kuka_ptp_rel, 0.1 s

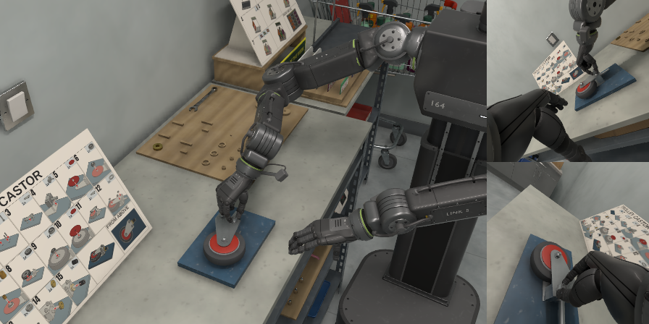R joints 32 59 -35 98 35 -70 52, 553 -395 73, 0 0 -100, 92 -39 0, 3, tips 14 28 105, 13 49 106, 5 38 59, -8 34 54, -18 35 47. L joints 85 3 -106 64 102 -19 -11, 588 -168 117, 12 -27 -96, -41 87 -29, 81, tips 13 10 103, 18 -89 104, 3 -90 105, -11 -90 102, -24 -88 86. Torso joints 770. Base. Camera 1316 101 938, -68 -41 -61, -52 85 0

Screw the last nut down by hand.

R: GRIP(8.6)
R: SET_thumb({thumb_x -0.2, thumb_y -1.8, thumb_z -0.8})
R: SET_index({index_x 0.0, index_y 1.7, index_z 0.1})
